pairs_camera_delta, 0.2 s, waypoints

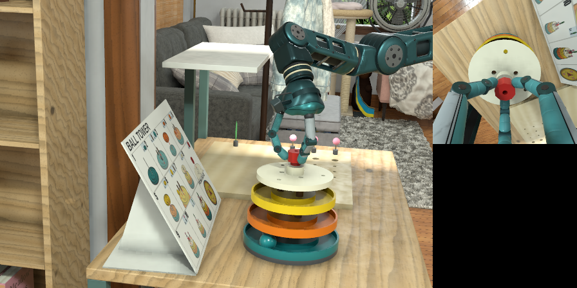R 170 21 1338, -4 96 27, -37 -27 89, 30, tips 0 -23 152, 20 11 152, -21 12 152. Base. Camera 585, 3 -96 -27

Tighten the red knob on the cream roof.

position x=+0 y=-1 z=+0 rotation rx=-0.5 ry=+14.2 rz=+3.9 grip=-15 thumb thumb_x=+0 thumb_y=+7 thumb_z=-3 index index_x=-12 index_y=-7 index_z=-6 middle middle_x=+12 middle_y=-7 middle_z=-5 | base forward=+0 left=+0 turn_left=+0.0
